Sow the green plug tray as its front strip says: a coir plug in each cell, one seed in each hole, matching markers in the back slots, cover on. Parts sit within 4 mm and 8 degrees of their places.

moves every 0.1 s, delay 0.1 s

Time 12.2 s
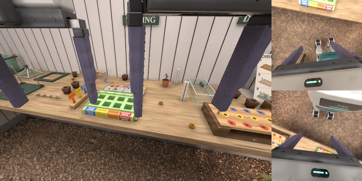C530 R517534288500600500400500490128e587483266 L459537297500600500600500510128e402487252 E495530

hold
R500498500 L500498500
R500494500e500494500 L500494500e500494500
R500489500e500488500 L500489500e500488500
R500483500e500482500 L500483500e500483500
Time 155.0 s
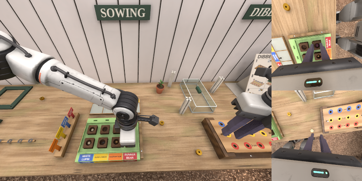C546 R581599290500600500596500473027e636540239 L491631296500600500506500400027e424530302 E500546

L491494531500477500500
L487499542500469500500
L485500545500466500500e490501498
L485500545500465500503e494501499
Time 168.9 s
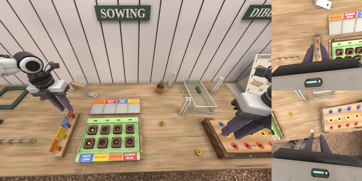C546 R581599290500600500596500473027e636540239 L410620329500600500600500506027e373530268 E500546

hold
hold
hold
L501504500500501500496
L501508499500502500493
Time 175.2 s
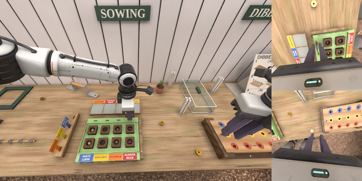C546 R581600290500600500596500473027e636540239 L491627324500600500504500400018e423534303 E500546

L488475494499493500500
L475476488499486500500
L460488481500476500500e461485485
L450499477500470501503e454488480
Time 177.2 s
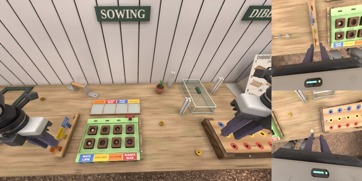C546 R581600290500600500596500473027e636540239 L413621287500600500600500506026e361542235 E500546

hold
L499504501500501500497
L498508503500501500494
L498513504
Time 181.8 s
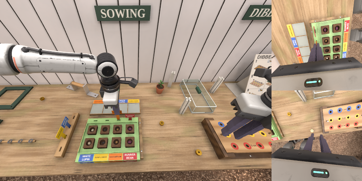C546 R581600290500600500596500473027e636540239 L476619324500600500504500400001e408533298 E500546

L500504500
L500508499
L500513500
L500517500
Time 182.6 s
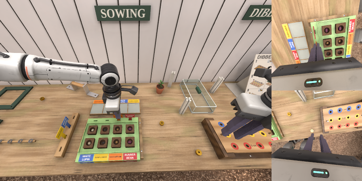C546 R581600290500600500596500473027e636540239 L476628324500600500504500400001e410536299 E500546

L500501500
hold
hold
L500501500500500500517
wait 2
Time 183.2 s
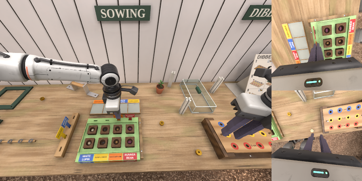C546 R581600290500600500596500473027e636540239 L476628324500600500504500400005e409537299 E500546

hold
L500497500
L500492500
L496483499500497500500
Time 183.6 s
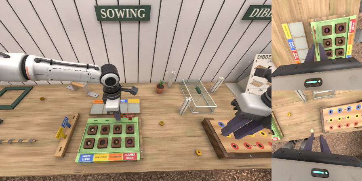C546 R581600290500600500596500473027e636540239 L476628324500600500504500400018e409536299 E500546

L488474496500491500500
L475476491500482500503
L460489486500472500500
L451499483500466500504e458496473
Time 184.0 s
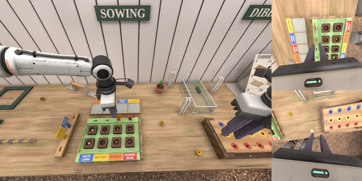C546 R581600290500600500596500473027e635540239 L468619321500600500523500403018e398532292 E500546

L449502482500464500500e459497469
L450502483499463500500e461500466
L450502483499463501500
L449502482499464501503
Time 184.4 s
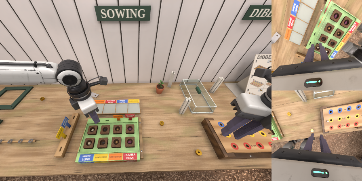C546 R581600290500600500596500473027e636540239 L446619313501600500571500430022e380532277 E500546

L449502482500464500500
L450501483500464500500
L451501483499465501500
L459502485499470501503
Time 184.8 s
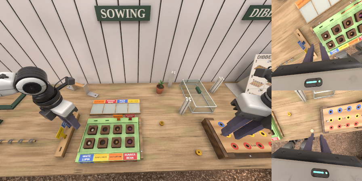C546 R581600290500600500596500473027e636540239 L427620306501600501596499471025e369535261 E500546

L471502490499479501500
L483500495499488501500
L493500498500495501500
hold
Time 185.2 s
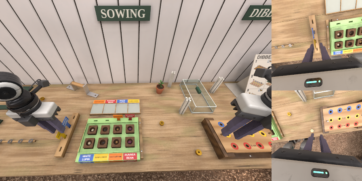C546 R581600290500600500596500473027e636540239 L413620301500600500600500505028e363539247 E500546

hold
hold
hold
L500503501500501500495
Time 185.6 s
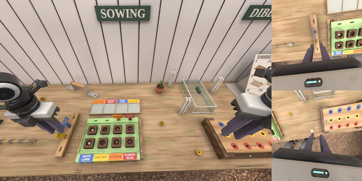C546 R581600290500600500596500473027e636540239 L413620301500600500600500505028e363539247 E500546

L499508502500501499492
L499514502500501499500
L499517501500501500500
L500514500e503497506
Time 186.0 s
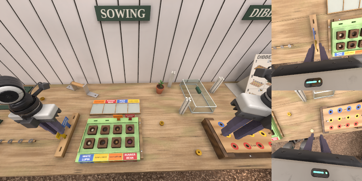C546 R581600290500600500596500473027e636540239 L413625302500600500600500504020e363539247 E500546

L500510500e502498505
hold
hold
hold
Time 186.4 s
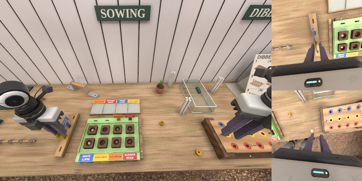C546 R581600290500600500596500473027e636540239 L412628302500600500600500504020e364539249 E500546

L500500500500500500480
hold
hold
hold
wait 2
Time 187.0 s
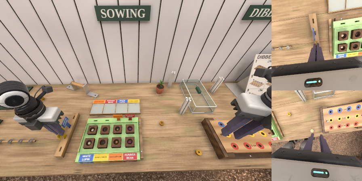C546 R581600290500600500596500473027e636540239 L412628302500600500600500504002e364539249 E500546

hold
hold
L501495500
L501488500
L501474500
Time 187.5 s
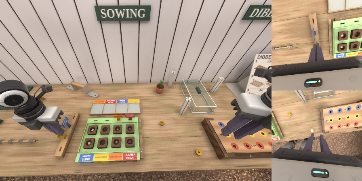C546 R581600290500600500596500473027e636540239 L412627302500600500600500504001e364539249 E500546

L504464501500503499500
L516469507500516499500
L529481513500529500500
L536491517500534501500
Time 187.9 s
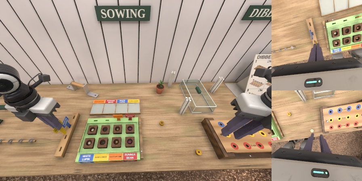C546 R581600290500600500596500473027e636540240 L417614304500600500599500487001e364536249 E500546

L538497517499535500500e520486541
L538500517499536500500e523486540
L537500517500536500500
L538501517500536499500
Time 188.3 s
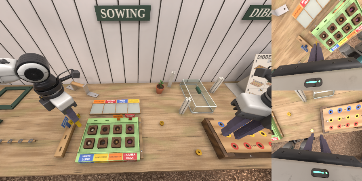C546 R581600290500600500596500473027e636540239 L436613312499600499574500433001e376530271 E500546

L537500517501536499500
L537500517501536499500
L537501516500535499500e530497528
L534505515500532500500
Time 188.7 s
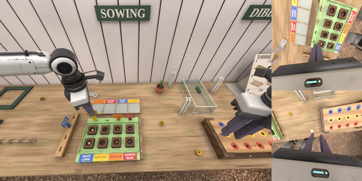C546 R581600290500600500596500473027e636540239 L452613320500600499528499404001e388529285 E500546

L527509513501527500500
L516511507501516499500
L505510502
hold
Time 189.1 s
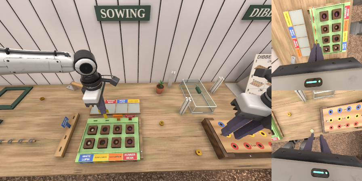C546 R581600290500600500596500473027e636540239 L460617323500600500503500400001e395531290 E500546

L499502500
hold
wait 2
L500502500
L501504500
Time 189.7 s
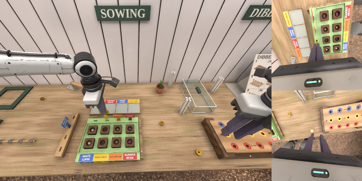C546 R581600290500600500596500473027e636540239 L460618323500600500503500400001e395532290 E500546

L501509500
L500513500
L500519500
L500522500
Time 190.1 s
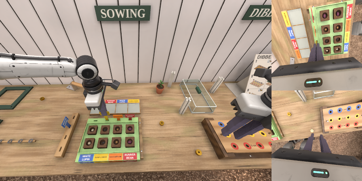C546 R581600290500600500596500473027e636540239 L460621323500600500503500400001e395533291 E500546

L500517500
L500509500e503502502
hold
hold
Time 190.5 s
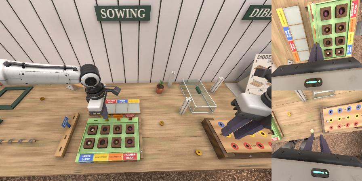C546 R581600290500600500596500473027e636540239 L460629323500600500503500400001e396537292 E500546

hold
hold
L500501500500500500517
hold
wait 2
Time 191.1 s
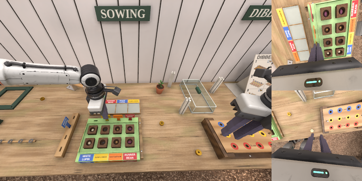C546 R581600290500600500596500473027e636540239 L460629323500600500503500400011e396536292 E500546

hold
hold
L501497500
L500492500
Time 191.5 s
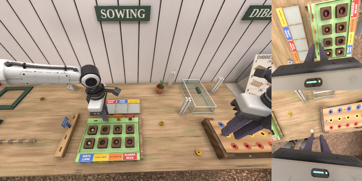C546 R581600290500600500596500473027e636540239 L460629323500600500503500400018e396537292 E500546

L496483500500496500500
L490473499500490500500
L480476497500482500503
L469489495500472500500e478491481
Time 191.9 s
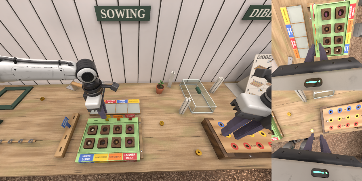C546 R581600290500600500596500473027e636540239 L458622323500600500510500401018e394533290 E500546

L463499495499465500504e475497478
L462501495499464500500e474502476
L461502494500464501500e475503475
L461502494500464501500e477502474
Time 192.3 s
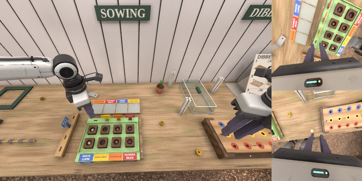C546 R581600290500600500596500473027e636540239 L443619321501600500555500417022e383532280 E500546

L461502494500464500503e479502473
L461502494499464500500
L462502494499464500500
L463502495500464501500
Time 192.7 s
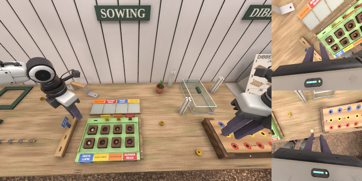C546 R581600290500600500596500473027e636540239 L426619318501600500591499458025e373533268 E500546

L468501495500470501503
L477500497500479500500
L487500499500488500500
hold
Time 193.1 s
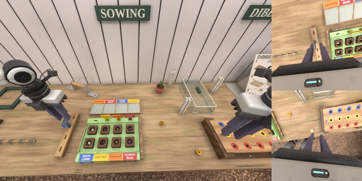C546 R581600290500600500596500473027e636540239 L412620316501600500600499503028e367536257 E500546

L499500500
hold
hold
hold
L500504499500500500495
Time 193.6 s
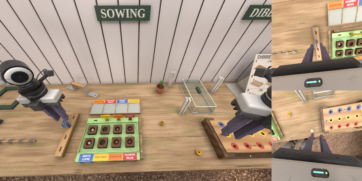C546 R581600290500600500596500473027e636540239 L411620316500600500600500505028e367536257 E500546

L501508498500501500492
L501514498
L500517499
L500515500
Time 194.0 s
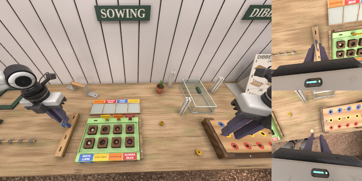C546 R581600290500600500596500473027e636540239 L411625315500600500600500504020e367537258 E500546

L500510500
L500505500
hold
hold
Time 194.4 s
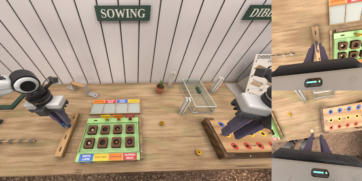C546 R581600290500600500596500473027e636540239 L411628315500600500600500504020e368538259 E500546

L500500500500500501480
hold
hold
hold
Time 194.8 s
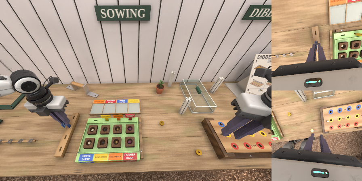C546 R581600290500600500596500473027e636540239 L411628315500600500600500504002e368538259 E500546

hold
hold
L499495500
L499488500
L500474500500501500500e499490496
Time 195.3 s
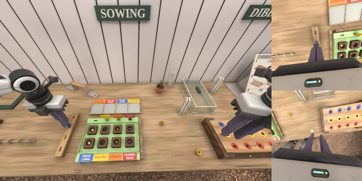C546 R581600290500600500596500473027e636540239 L411626315500600500600500504001e367537258 E500546

L502464501500504500500
L511469502500515500500
L520481504500528500500
L525491506499534500500
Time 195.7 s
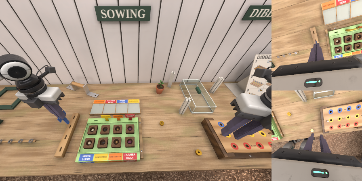C546 R581600290500600500596500473027e636540239 L416614316500600500598500481001e368534259 E500546

L526497506500536501500
L526500506500536500500e513493521
L526500506500535500500
L526500506500535500500
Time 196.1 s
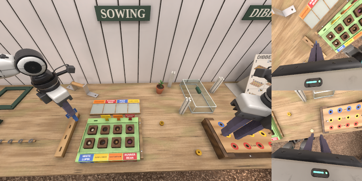C546 R581600290500600500596500473027e636540239 L427613319499600500575500433001e374531269 E500546

L526500506500535499500
L526500506500535499500
L525501506500535500500e515497518
L523505505500533500500e515499517
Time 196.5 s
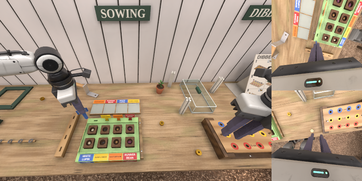C546 R581600290500600500596500473027e636540239 L439613322500600500530500405001e380530277 E500546

L520509504501528500500e514502515
L512511502501516499500e509502509
L504509501500506499500e504502504
L500505500500501500500e499503500
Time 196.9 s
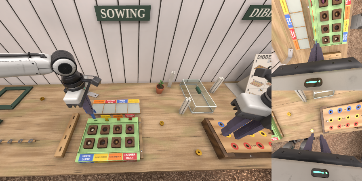C546 R581600290500600500596500473027e636540239 L444617323500600500503500400001e384531282 E500546

L500502500
hold
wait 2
L500502500
L500505500
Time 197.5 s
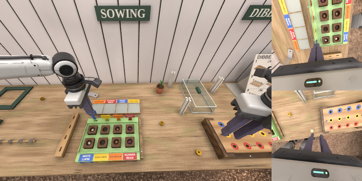C546 R581600290500600500596500473027e636540239 L444618323500600500503500400001e384532282 E500546

L500509501
L500513501
L500519500
L500523500
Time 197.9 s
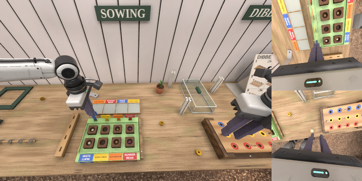C546 R581600290500600500596500473027e636540239 L444621323500600500503500400001e385533282 E500546

L500517500
L500508500
L499503500
hold
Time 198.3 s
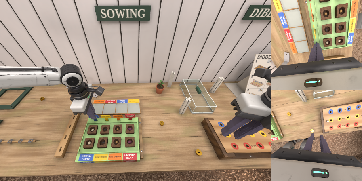C546 R581600290500600500596500473027e636540239 L444628323500600500503500400001e385537283 E500546

hold
hold
L500501500500500500517
hold
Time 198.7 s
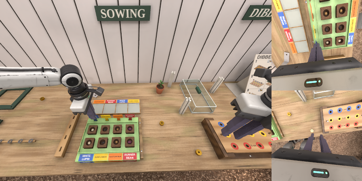C546 R581600290500600500596500473027e636540239 L444628323500600500503500400001e385537283 E500546

hold
hold
L500496500
L500490500
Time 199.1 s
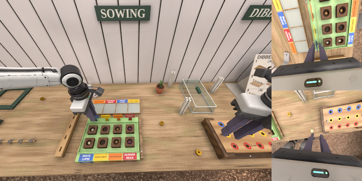C546 R581600290500600500596500473027e636540239 L444628323500600500503500400018e385537283 E500546

L500475500e499487497
L500454500e496478493
L493445491e487478483
L481452477e477484471
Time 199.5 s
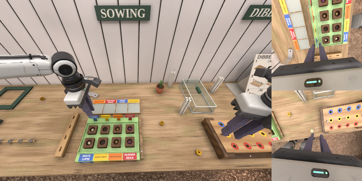C546 R581600290500600500596500473027e636540239 L444614322500600501503501400018e384532281 E500546

L469467464e469494459
L462482456e465503449
L459491451
L459495450
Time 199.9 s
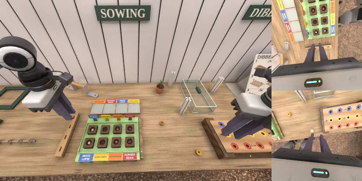C546 R581600290500600500596500473027e636540239 L430601306500600501503501400018e372528264 E500546

L464496457
L474497469
L485499482
L494500493
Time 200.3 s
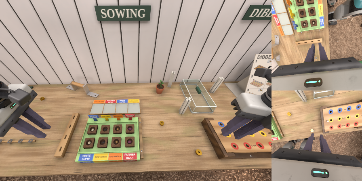C546 R581599290500600500596500473027e636540239 L417599290500600501503501400018e362537240 E500546

L498501498
hold
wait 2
B500500501
B500500510
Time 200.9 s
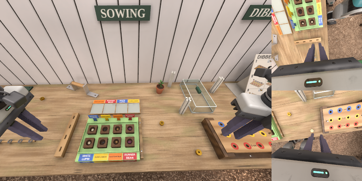C546 R581600290500600500596500473027e636540239 L416599289500600500503500400018e362538238 E500546

B500500527
B500500544
R499500501 L499500499 B500500555
B500500560
